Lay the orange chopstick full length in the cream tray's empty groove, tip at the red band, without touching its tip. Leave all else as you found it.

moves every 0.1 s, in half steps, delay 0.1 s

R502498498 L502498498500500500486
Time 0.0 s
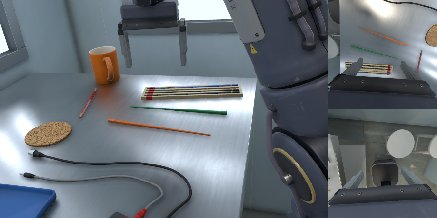C527 R599559411500600500599500485110e639483346 L485559412500600500401500515110e506481339

L500498498500504500500
L496498496500510500471
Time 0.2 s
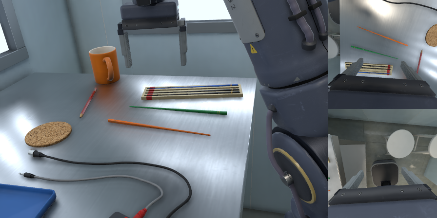C527 R599559411500600500599500485110e639483346 L485559412500600500401500515110e506481339

L490498494500526500500
L480498491500546500465
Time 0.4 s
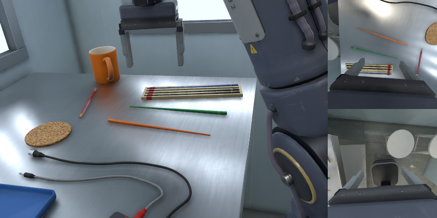C527 R599559411500600500599500485110e639483346 L484559412500600500403500523088e506481339

L471498487500566500500
L465498485502578500480
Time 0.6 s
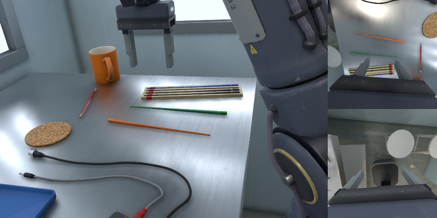C527 R599559411500600500599500485110e639483346 L481559411500600499410501545067e506482339

L463500485502584500500
L461506485500588502485
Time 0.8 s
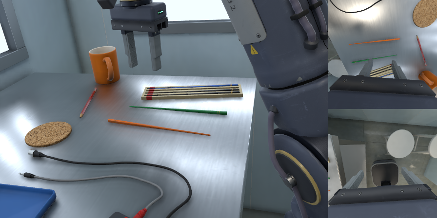C527 R599559411500600500599500485110e639483346 L478559410501600500422500563053e505482339

L459518484500590502500
L461530485500588500485
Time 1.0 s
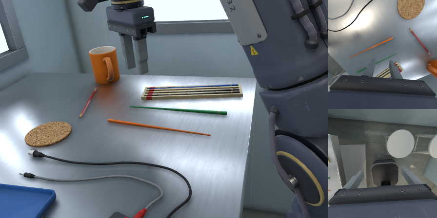C527 R599559411500600500599500485110e639483346 L473561408500600500453500588039e504482339

L461544483500588500500
L461552485500588500500
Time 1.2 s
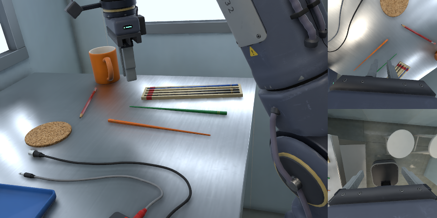C527 R599559411500600500599500485110e639483346 L468566407501600500482500598024e503483340

L463558485502582500500
L469558487502572502500
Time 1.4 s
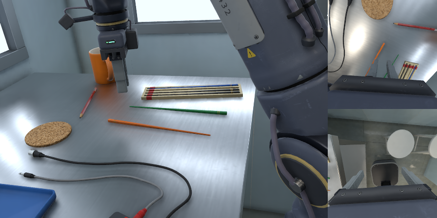C527 R599559411500600500599500485110e639483346 L464572405501600500511500599024e501484342

L478556489502556502500
L486548493500534502500
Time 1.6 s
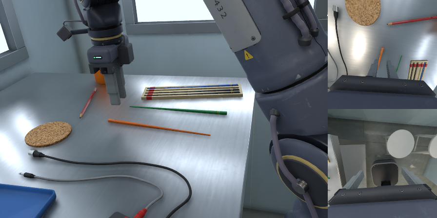C527 R599559411500600500599500485110e639483346 L462576405500600500529500596024e500485343

L494536496500516500500
L498520498500506500500
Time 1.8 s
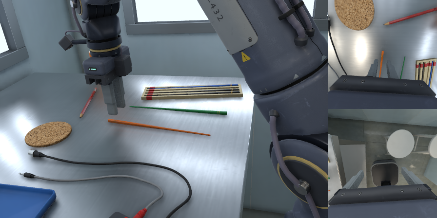C527 R599559411500600500599500485110e639483346 L461582404500600500539500592024e498487345

L502508498
hold
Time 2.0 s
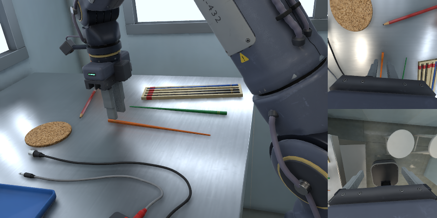C527 R599559411500600500599500485110e639483346 L461584404501600500540500592024e497487346

hold
hold
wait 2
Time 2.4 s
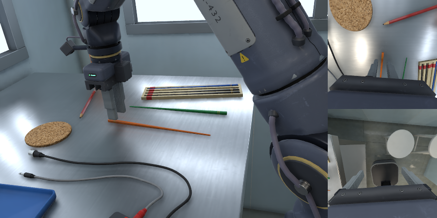C527 R599559411500600500599500485110e639483346 L461584404500600500539500592024e497487346

hold
L502496498
L502496496
hold
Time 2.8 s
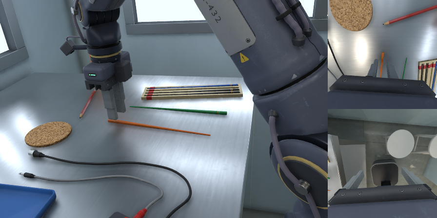C527 R599559411500600500599500485110e639483346 L461583404500600500539500592024e497487345

hold
L502500498
L500508498
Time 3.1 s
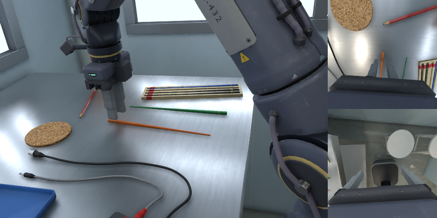C527 R599559411500600500599500485110e639483346 L461583404500600500539500592024e497487345

L500518498
L500520498
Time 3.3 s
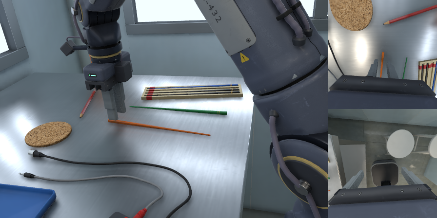C527 R599559411500600500599500485110e639483346 L461585404500600500539500592024e497488346

L500516498
L500510498
